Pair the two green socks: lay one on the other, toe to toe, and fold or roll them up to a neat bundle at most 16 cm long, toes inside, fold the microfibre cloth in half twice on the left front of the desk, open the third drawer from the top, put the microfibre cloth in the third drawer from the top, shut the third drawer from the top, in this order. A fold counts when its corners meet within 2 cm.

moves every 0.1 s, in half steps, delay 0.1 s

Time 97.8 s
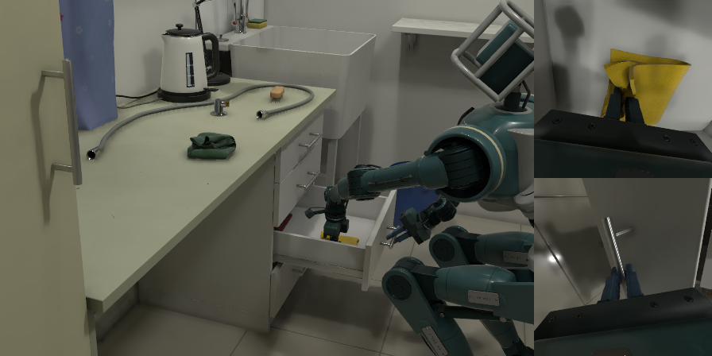C522 R610749728430567526437425523012e693665751 L564755719506598518534481592016e569664645

L499500491
L496500488500500500527
L497498490
L497492490498500501500
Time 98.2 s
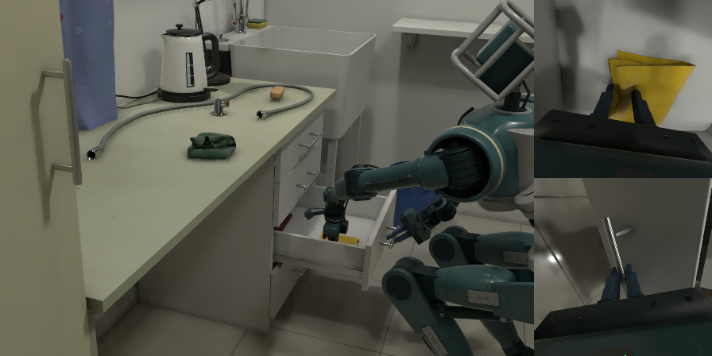C522 R610749728430567526437425523012e693665751 L563755717506598518534481592037e566663643

L497470492492500503500
L497444492486498505500e481452508
L499424498485498503500
L501414504485500503500
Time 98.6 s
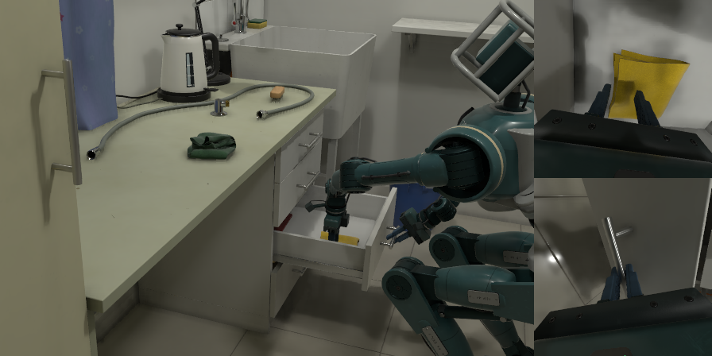C522 R610749728430567526437425523012e693665751 L563747716504599512534488593042e563658642

L506408508488500504500
L507406507488500504500
L505408489490500503500
L506412471491500501500
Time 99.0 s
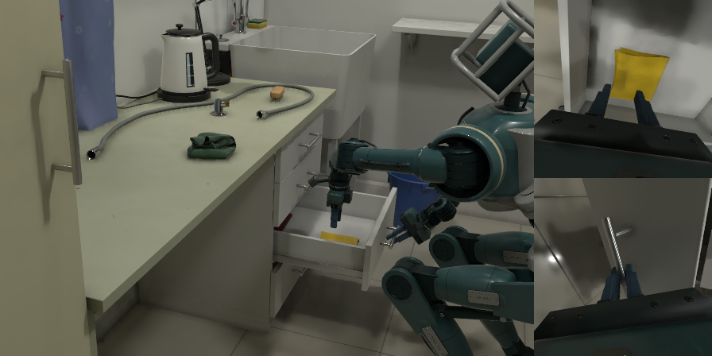C522 R610749728430567526437425523012e693665751 L563727717501600503534497594042e560645645

L506424447
L507436431
L506444422
L505450425
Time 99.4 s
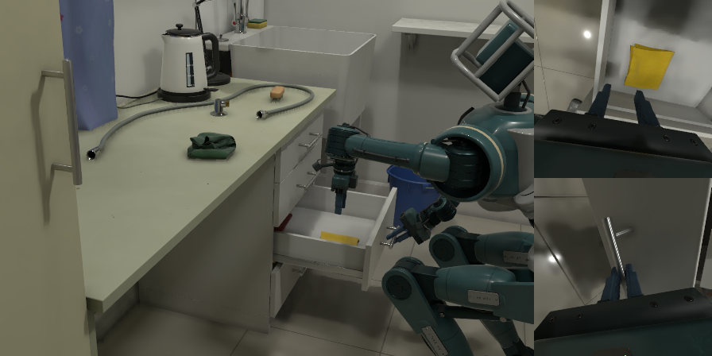C522 R610749728430566526437425523012e693665751 L564712705500600500534500594042e551633636

L504470450
hold
hold
L500502500
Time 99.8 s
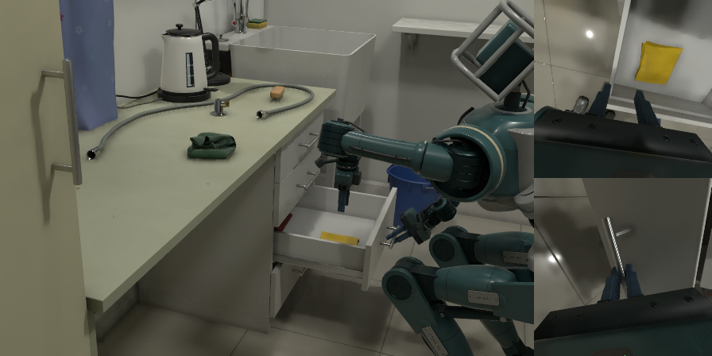C522 R610749728430566526437425523012e693665751 L565706696500600500534500594042e546627627

R497504500
R477504506
R450504516
R424504528
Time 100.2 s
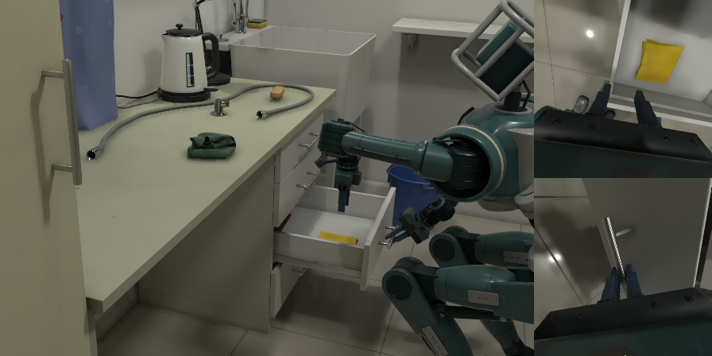C522 R608749729430567526437425523012e692665751 L565706696500600500534500594042e546627627

R410504533e433500499
R406504533e426498496
R406502533 Le501494502
R407502532
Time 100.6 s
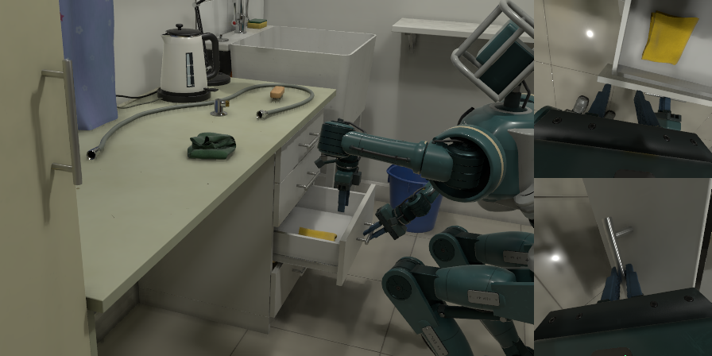C522 R589749735430567525437426523012e679665751 L565706696500600500534500594042e546627627

R407502532
R406502533
R406502533
R410500533
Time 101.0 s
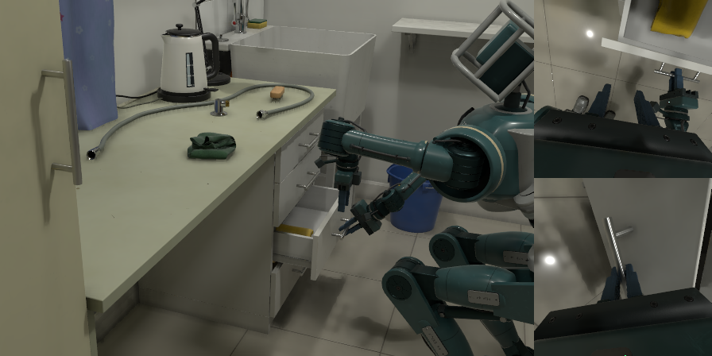C522 R569749743430567525437426523012e664665748 L565706696500600500534500594042e546626627

R410502533e422496460
R412502531e419496452
R418500530e422498446
R438500523
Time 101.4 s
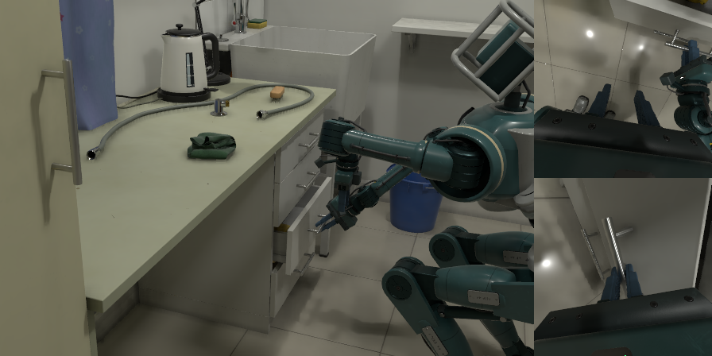C522 R549750750430567525437426523012e647664739 L565706696500600500534500594042e546626627

R456500517
R469498512
R475498510
R485496506
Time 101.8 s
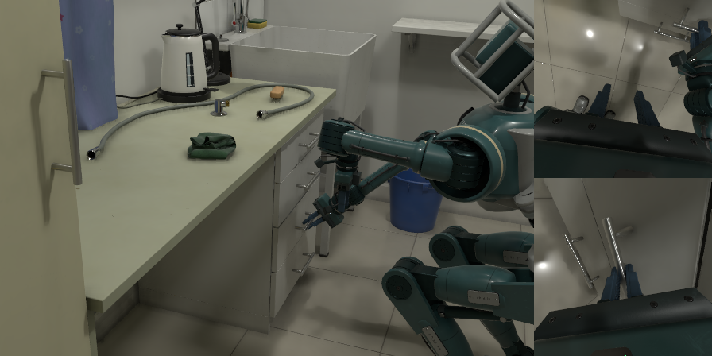C522 R540750753430567524437426523012e635664729 L565706696500600500534500594042e546626627

R487496507
hold
hold
R495498504502500503518
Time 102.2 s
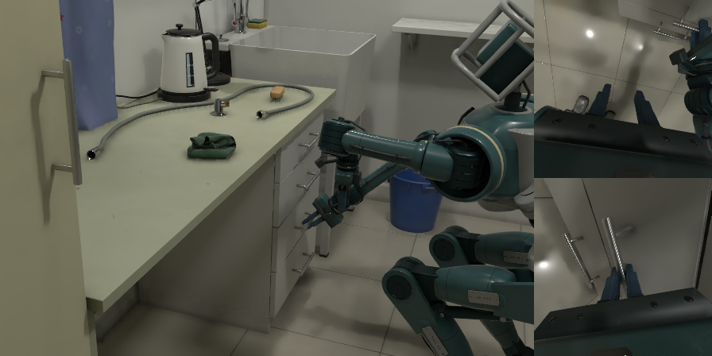C522 R540750753431568524436427523012e634664728 L565706696500600500534500594042e546626627

R501496502502500503522
hold
hold
hold
